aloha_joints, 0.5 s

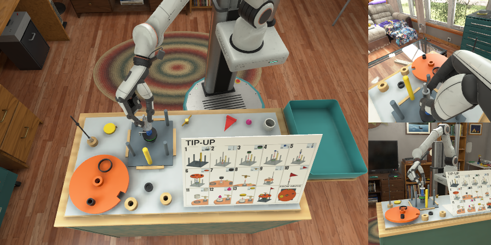R joints 68 22 104 65 34 -53, 482 -550 175, 57 21 -79, 34 -94 0, 4, tips 23 49 175, 23 83 178, 9 64 89, -14 61 80, -31 59 72. Torso joints 526. Camera 920 -484 892, -48 9 -87, 20 98 -1
[1.179, 0.378, 1.820, 1.135, 0.589, -0.923, 0.03, 0.023, 0.049, 0.175, 0.023, 0.083, 0.178, 0.009, 0.064, 0.089, -0.014, 0.061, 0.080, -0.031, 0.059, 0.072, 0.526]

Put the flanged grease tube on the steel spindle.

[1.178, 0.379, 1.820, 1.133, 0.588, -0.921, 0.10, 0.021, 0.042, 0.176, 0.021, 0.091, 0.178, 0.009, 0.064, 0.091, -0.014, 0.058, 0.083, -0.031, 0.058, 0.074, 0.525]
